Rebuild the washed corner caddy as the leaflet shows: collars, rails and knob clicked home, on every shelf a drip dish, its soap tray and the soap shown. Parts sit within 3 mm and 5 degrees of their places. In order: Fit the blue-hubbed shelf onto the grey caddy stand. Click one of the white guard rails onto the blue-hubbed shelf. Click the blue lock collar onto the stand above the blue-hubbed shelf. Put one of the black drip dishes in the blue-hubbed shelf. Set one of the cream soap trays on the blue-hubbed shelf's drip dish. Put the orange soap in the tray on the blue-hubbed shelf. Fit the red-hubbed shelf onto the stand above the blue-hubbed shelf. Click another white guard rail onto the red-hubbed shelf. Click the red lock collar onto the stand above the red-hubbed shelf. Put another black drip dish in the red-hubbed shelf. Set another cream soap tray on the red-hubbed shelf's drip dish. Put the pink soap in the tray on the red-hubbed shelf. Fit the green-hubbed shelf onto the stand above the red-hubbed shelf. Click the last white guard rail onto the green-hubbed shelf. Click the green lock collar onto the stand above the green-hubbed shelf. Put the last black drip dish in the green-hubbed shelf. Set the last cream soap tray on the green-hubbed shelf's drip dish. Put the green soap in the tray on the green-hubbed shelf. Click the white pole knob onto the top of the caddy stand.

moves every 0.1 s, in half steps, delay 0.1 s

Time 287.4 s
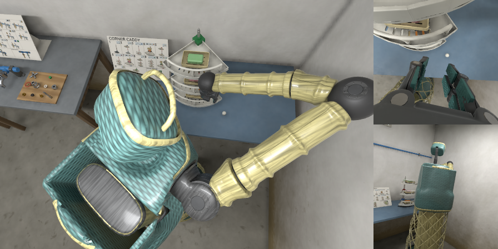C569 R515742380511596525593499463044e603628317

R528616494528530484500e496606572
R530616500527530481500e490618576
R536614506527530481500e481622572
R540612512525530480500e479626563
R544604520522528479500
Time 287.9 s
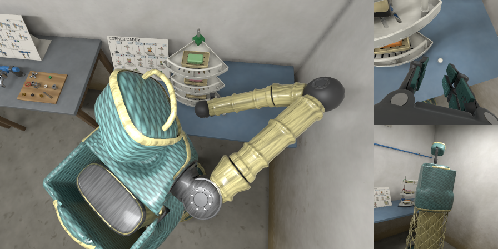C569 R523774379534584543579499438044e601657336

R542594524519526480500
R535574525514518486500
R529556523508510490500e490554513
R524538516
R515524511
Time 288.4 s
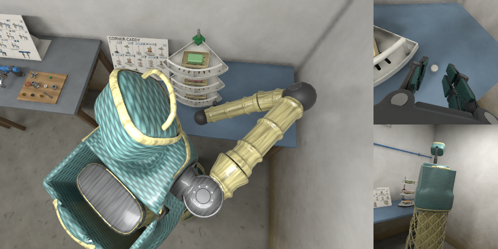C569 R533797385553571546566500424044e596680345

R506508507
R501502503
hold
hold
R508512506
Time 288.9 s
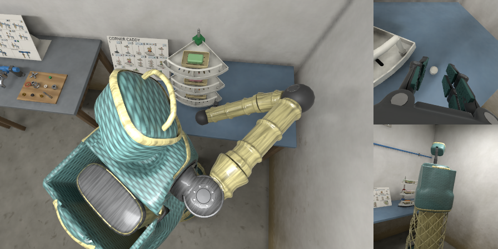C569 R535800386554571546565499424044e596682345

R517524511
R523536518
R524542521
R521538517
R518528514e506522492
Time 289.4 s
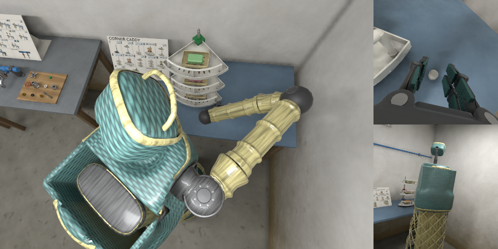C569 R540809390554571546565499424044e596686345

R513518510e505514493
R507512505
R503508503
hold
hold
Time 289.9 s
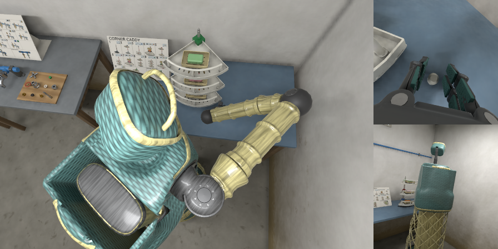C569 R543813392554571546565499424044e597689344

R500498500500500500460
R499500502500500500460
R497500501500500500460
R498500499500500500475
hold
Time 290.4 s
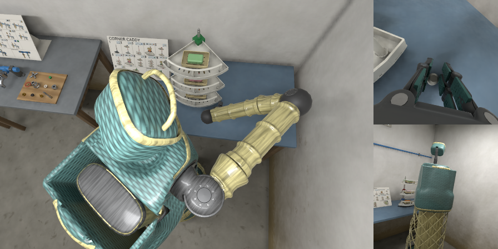C569 R543813392554571546565499424025e597689344

hold
R500478500
R500454500
R500424500e513442490
R500402500e514426482
R500384504e514408477
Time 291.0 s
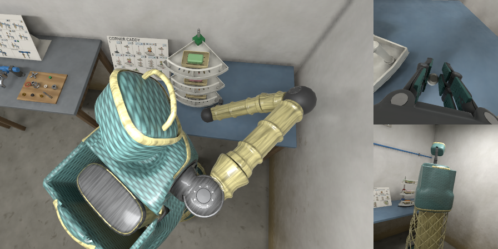C569 R543804392554571546565499424024e599681343

R502376505e511402472
R500376504e508402469
R500374504e506400464
R500374506e503400460
R499374508e500402457
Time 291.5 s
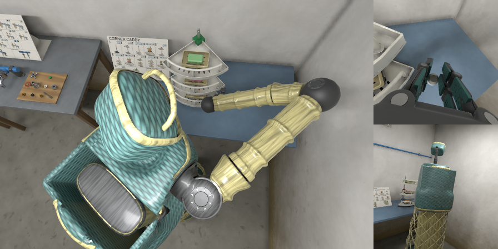C569 R543771393554571546565500424024e602655334

R498374510e497404454
R500374511e495408450
R499374513e493412448
R500374515e492418445
R501374520500496500500e493424439
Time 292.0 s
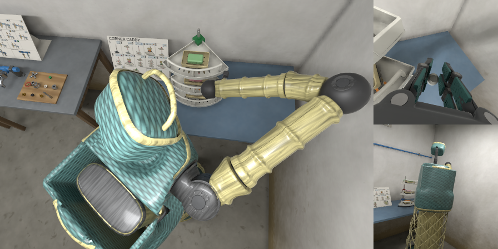C569 R543736395554571546565499424024e601629321

R499376523500490500500e495430433
R498380527500482500500e498440430
R496384531500478500500e500452431
R498396536500478500500e502464442
R498412540500480500500e500474459
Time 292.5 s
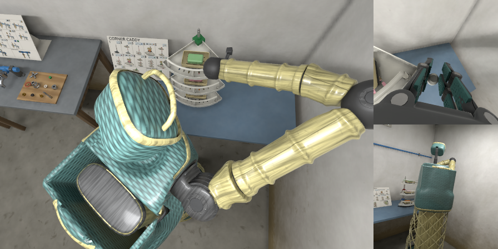C569 R543703402548571551574499433024e600611303

R497432544503482499500e498484478
R496450546503484499500e497494492
R494468556500486500500e495500511
R492480568500486500500e493508527
R481486587502482501500e488512545
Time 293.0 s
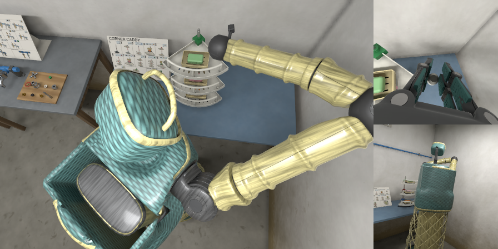C569 R542686414539571558584498445024e599607298

R468486604502476501500e482516560
R451488608500474500500e476516570
R434488603502474501500e467514575
R419486592503474499500e461512573
R409486579503474499500e458512571
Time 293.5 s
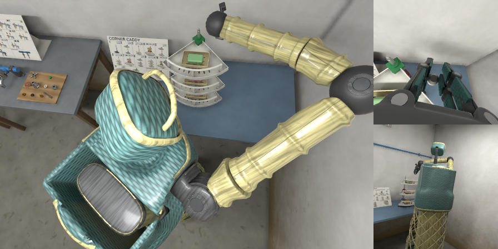C569 R531682441526572564593499464024e593610315

R405492569502476501500e455512568
R405498563502478501500e454512565
R419510551502484501500e459514559
R436518539502490501500e467514549
R460532523e478518537
